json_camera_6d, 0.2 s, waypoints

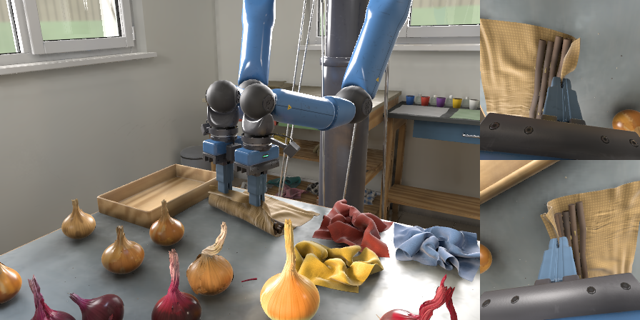R -37 67 1030, 1 96 28, 73 -20 65, 2. L 38 89 950, 1 96 28, -73 20 -65, 3. Base. Camera 452, -3 -95 -31
{"right": {"position": [-0.037, 0.067, 1.030], "rotation": [-0.680, -0.200, 0.706, 0.733, -0.203, 0.649], "gripper": 0.002}, "left": {"position": [0.038, 0.089, 0.950], "rotation": [0.683, 0.203, -0.701, -0.730, 0.198, -0.654], "gripper": 0.003}, "base": [0.000, 0.000, 0.000]}

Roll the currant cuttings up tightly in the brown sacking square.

{"right": {"position": [-0.030, 0.061, 1.034], "rotation": [-0.680, -0.205, 0.704, 0.733, -0.192, 0.652], "gripper": 0.003}, "left": {"position": [0.044, 0.084, 0.955], "rotation": [0.683, 0.202, -0.702, -0.730, 0.191, -0.656], "gripper": 0.003}, "base": [0.000, 0.000, 0.000]}
